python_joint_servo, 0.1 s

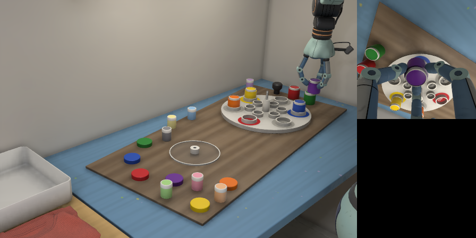R joints 51 30 92 10 51 -146, 326 -415 131, 1 -1 -100, 0 100 -1, 35, tips 0 -26 145, 22 13 145, -21 12 144. Torso joints 230. Base. Camera -218 971 628, 57 -71 -41, -78 -63 1
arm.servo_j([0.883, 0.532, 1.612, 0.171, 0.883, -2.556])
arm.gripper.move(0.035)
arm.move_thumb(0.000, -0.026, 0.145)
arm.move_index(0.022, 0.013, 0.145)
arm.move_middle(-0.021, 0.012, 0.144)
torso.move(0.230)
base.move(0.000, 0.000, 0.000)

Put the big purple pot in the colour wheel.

arm.servo_j([0.809, 0.474, 1.723, 0.171, 0.827, -2.490])
arm.gripper.move(0.020)
arm.move_thumb(0.000, -0.002, 0.132)
arm.move_index(-0.007, -0.004, 0.126)
arm.move_middle(0.007, -0.004, 0.126)
